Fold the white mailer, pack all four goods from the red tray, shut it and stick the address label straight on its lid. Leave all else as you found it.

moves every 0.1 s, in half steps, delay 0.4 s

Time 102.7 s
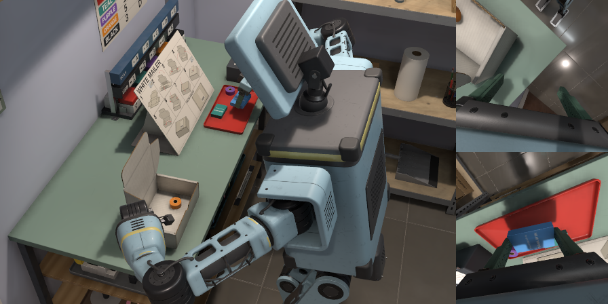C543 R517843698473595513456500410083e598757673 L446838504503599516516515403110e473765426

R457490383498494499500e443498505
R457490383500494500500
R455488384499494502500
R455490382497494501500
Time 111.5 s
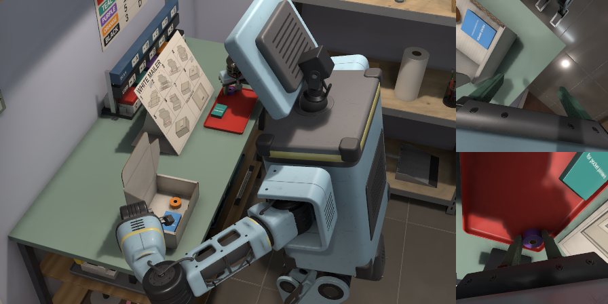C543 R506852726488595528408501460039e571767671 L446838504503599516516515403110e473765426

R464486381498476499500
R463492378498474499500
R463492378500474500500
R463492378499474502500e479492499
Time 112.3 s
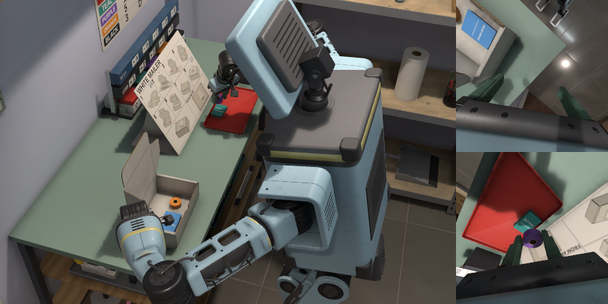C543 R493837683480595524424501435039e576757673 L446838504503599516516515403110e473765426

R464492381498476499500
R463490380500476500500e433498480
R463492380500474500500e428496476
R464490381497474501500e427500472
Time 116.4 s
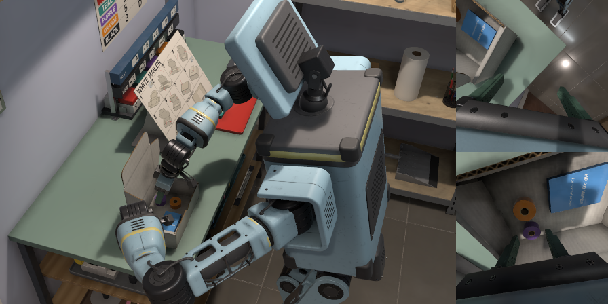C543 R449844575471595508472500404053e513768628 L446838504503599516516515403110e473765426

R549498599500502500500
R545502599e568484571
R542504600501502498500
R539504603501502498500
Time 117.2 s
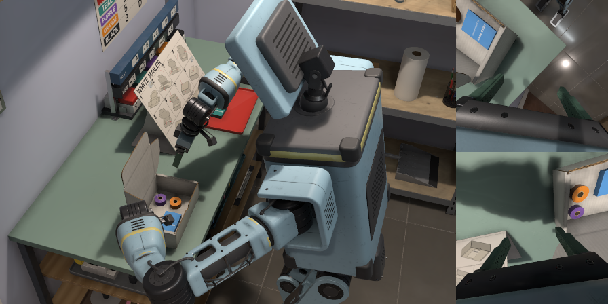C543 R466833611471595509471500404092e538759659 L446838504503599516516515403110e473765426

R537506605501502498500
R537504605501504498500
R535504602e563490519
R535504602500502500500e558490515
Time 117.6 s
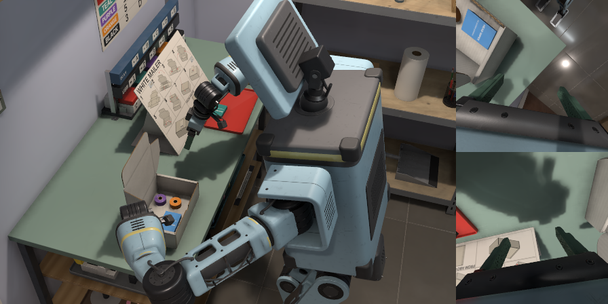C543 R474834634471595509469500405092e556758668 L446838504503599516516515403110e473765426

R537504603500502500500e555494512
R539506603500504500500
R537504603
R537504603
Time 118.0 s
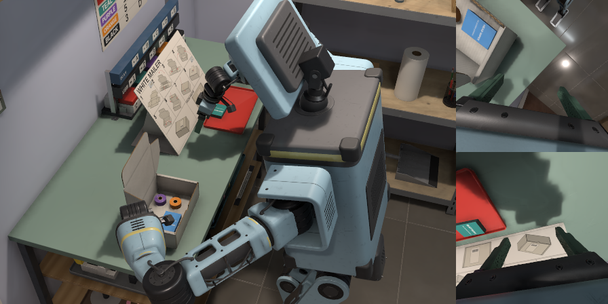C543 R481835654472596510468500405092e566757672 L446838504503599516516515403110e473765426

R534510600503502499500
R528532580503504499500
R520554556
R511548529
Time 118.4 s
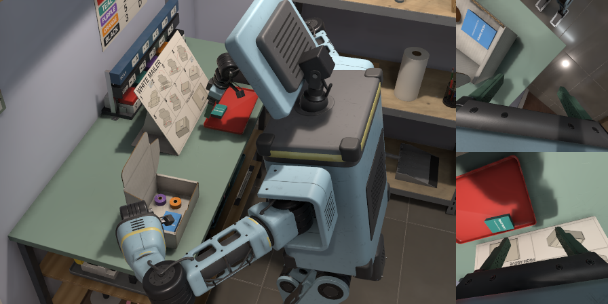C543 R490836679472595510466499406092e580757674 L446838504503599516516515403110e473765426

R503530510
R500514500
hold
hold
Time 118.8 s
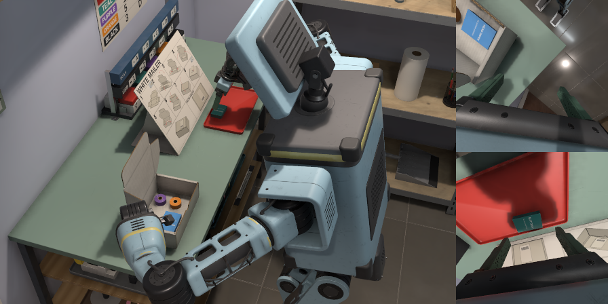C543 R496844695473596511464500407092e580760673 L446838504503599516516515403110e473765426

hold
hold
R502498501
R502496501
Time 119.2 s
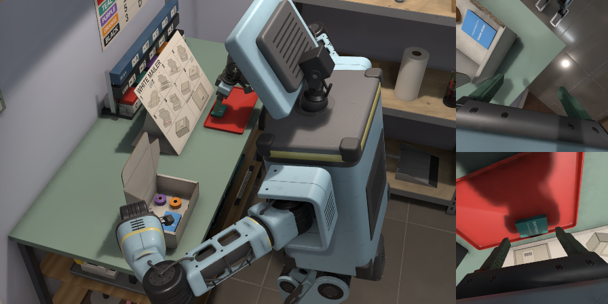C543 R496847695472595511464500407092e580761673 L446838504503599516516515403110e473765426

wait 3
R496524501500502500500
R492546499
R494550498e474514497
R498536499500500500470
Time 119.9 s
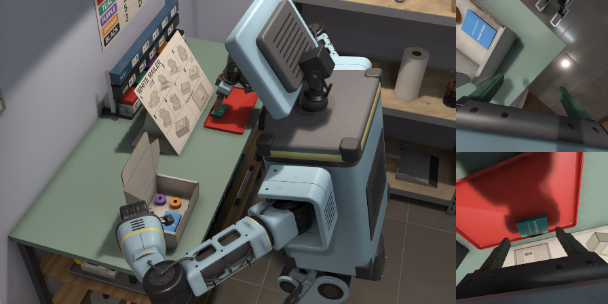C543 R496846695472595511464500407092e580760673 L446838504503599516516515403110e473765426

R500520500
hold
hold
hold
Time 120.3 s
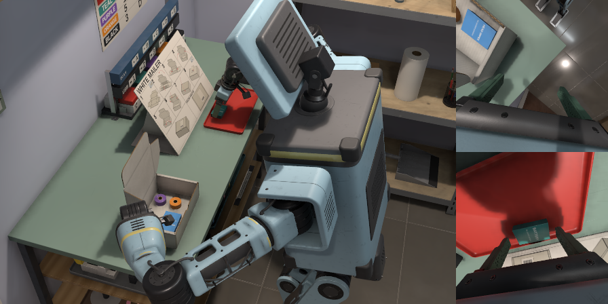C543 R495855695473596511463501407092e575764673 L446838504503599516516515403110e473766426

hold
R500492500500500500492
R498448495
R493406485
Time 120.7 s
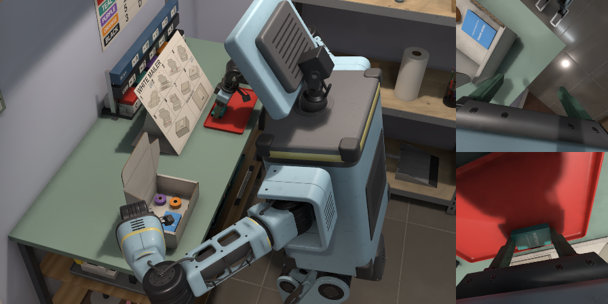C543 R495856695472595511463500407069e575764673 L446838504503599516516515403110e473765426

R483412447
R472448407500498500500
R464472387
R464484381498498499500e465492496
R467488380498496499500e455492494
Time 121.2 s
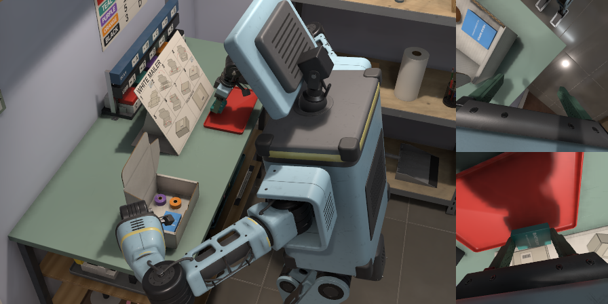C543 R494846694472595511463500407069e579760673 L446838504503599516516515403110e473765426

R466486381e448498492
R467490380500496500500e441502487
R464486381499496502500e434502483
R464488381e428502476
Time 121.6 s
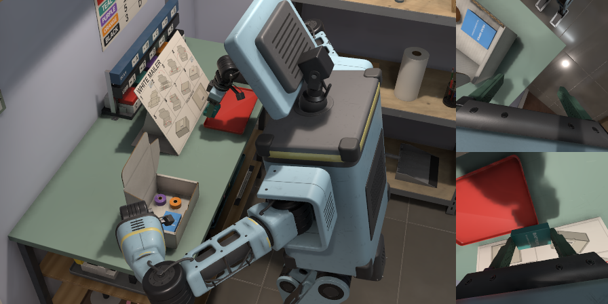C543 R488838671472595511464501407069e575757673 L446838504503599516516515403110e473765426

R467490380498496499500e421504471
R465486379
R464490381500496500500
R459490383499496502500
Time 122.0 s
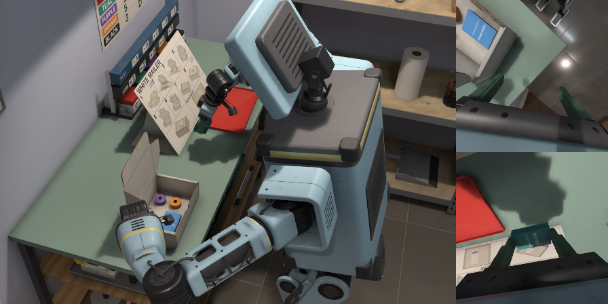C543 R480835641472595510467501406069e558758669 L446838504503599516516515403110e473765426

R455496384
R452500385498498499500
R448502385500496500500e415506418
R447504387
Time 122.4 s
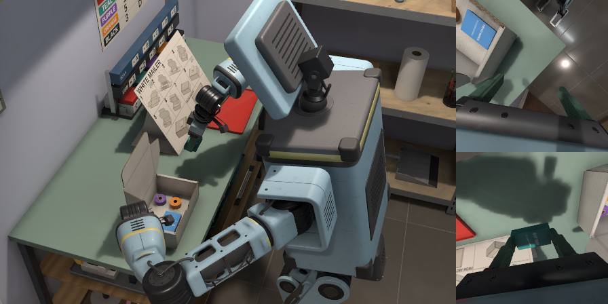C543 R472832615471595509470500405069e539759660 L446838504503599516516515403110e473765426

R446502389
R447502387
R447504387
R450510392
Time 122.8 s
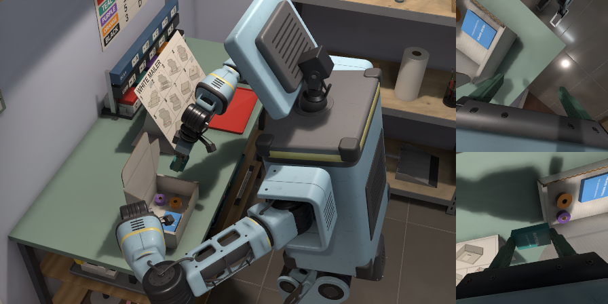C543 R462832593472596509471500404069e525761647 L446838504503599516516515403110e473765426

R456516405
R474512444499498502500
R492504482
R499500504
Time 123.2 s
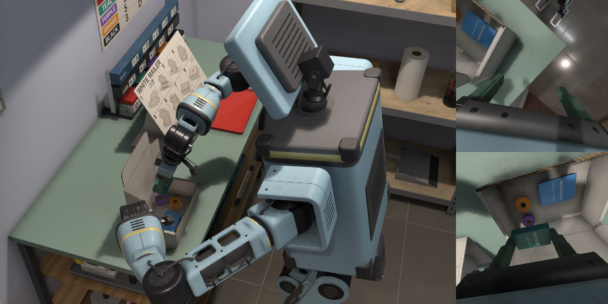C543 R449833565472596509472500404069e508764619 L446838504503599516516515403110e473765426

hold
hold
hold
hold
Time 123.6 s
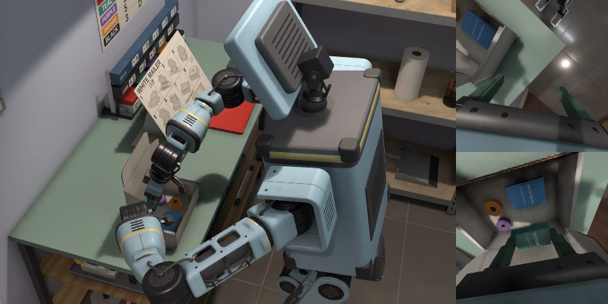C543 R444835554471595508472500404069e506766611 L446838504503599516516515403110e473765426

R497500501
hold
hold
hold
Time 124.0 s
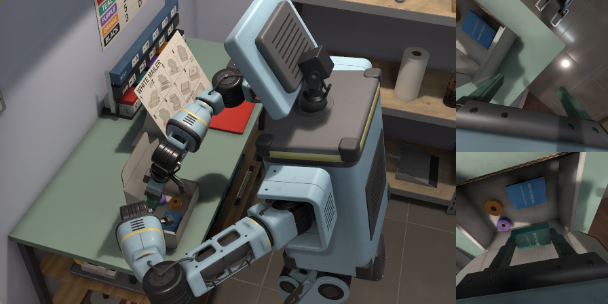C543 R444835555471595508473500404069e506766611 L446838504503599516516515403110e473765426

R502536501
R502572501
R503586499
R501578498500500500500
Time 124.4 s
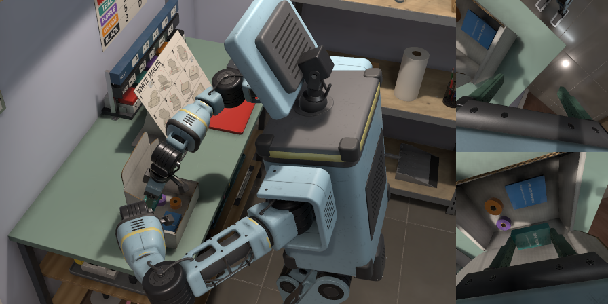C543 R444835555471595508473500404069e506766611 L446838504503599516516515403110e473765426

R501560498
R502536501500500500514
R502516501
hold
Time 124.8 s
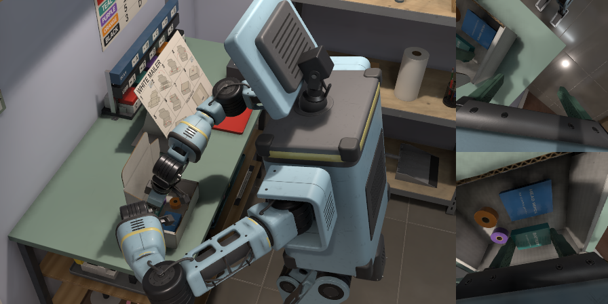C543 R444852555471595508472500404069e507775607 L446838504503599516516515403110e473765426

hold
R500492500
R498456499
R497416501
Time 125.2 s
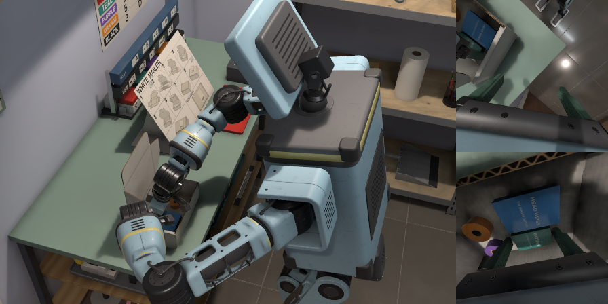C543 R444857555471595508472500404083e508778606 L446838504503599516516515403110e473765426

R501398509
R507406522500502500460
R517426548498500499460
R529450574495500496460 L501500503
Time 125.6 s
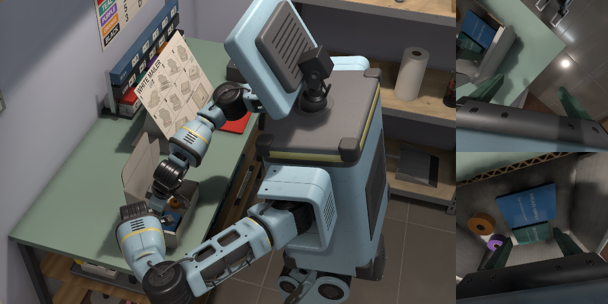C543 R444847555471595508472500404083e507773608 L446838504503599516516515403110e473765426

R536466589489500494460 L505504517
R538476595486498493460 L506508532498502499500
R538480595483498489469 L508510537
R538480595483498489500 L508508537
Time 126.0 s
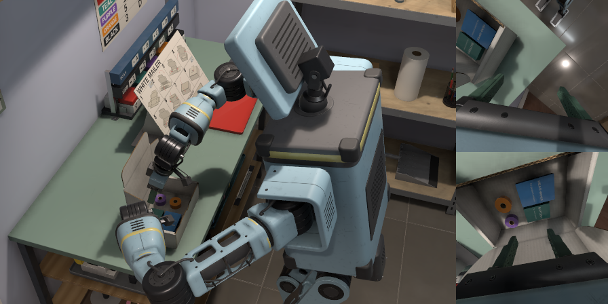C543 R448831565472596507472498404046e509763622 L446838504503599516517515403110e473765426

R538480595482498491500 L508508537
R536480594482498491500 L509508535502502501500
R532480594484498490500 L505506521
R520482592484498490500
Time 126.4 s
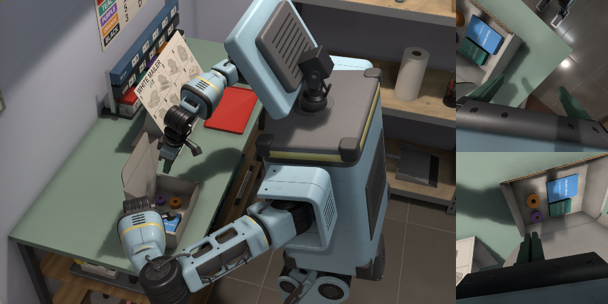C543 R455826583477597496473490404000e518761639 L448840510503599515516514402110e471767431

R480488578482498491500 L500500500
R440494559482498491500 L500500500
R422500540486498491500
R419502524488498491500
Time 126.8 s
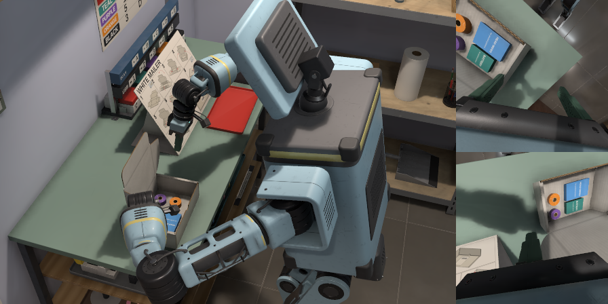C543 R463821606484597481474478406000e537760658 L449841516503599516515515402110e468769436

R438502514489498494500
R470502506
hold
hold
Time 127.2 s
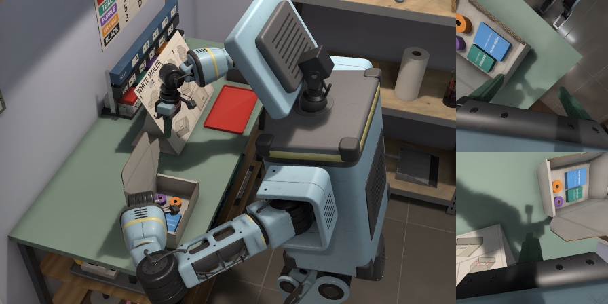C543 R448820616491595469473468409000e529762651 L449841516503599516515515402110e468769436

hold
R492508474 L501512498
R486512450502500501500 L503522499500498500500
R489510441 L504528499
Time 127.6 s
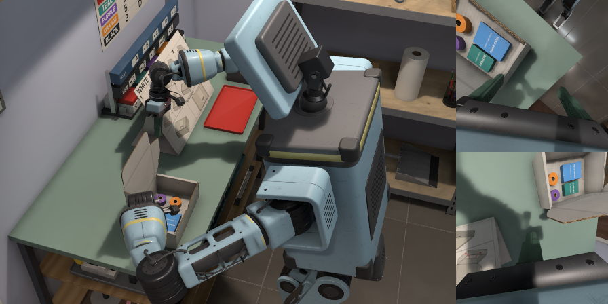C543 R444820616492594467474466410000e525763647 L449841516503599516515515402110e468769436

R497502448 L503532497
R513502464 L501532496
R525502479
R530500481 L501528496488500498500
